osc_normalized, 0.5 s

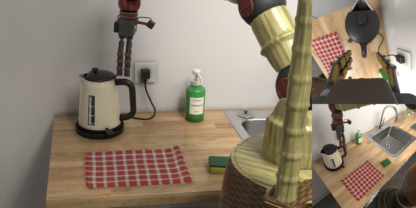R 779 -240 1162, 4 3 -100, 51 -86 0, 84. Camera -362 1112 1746, 55 -74 -38, -80 -60 2

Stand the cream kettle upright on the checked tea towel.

[0.012, -0.002, -0.257, 0.000, 0.000, 0.028, 0.01]
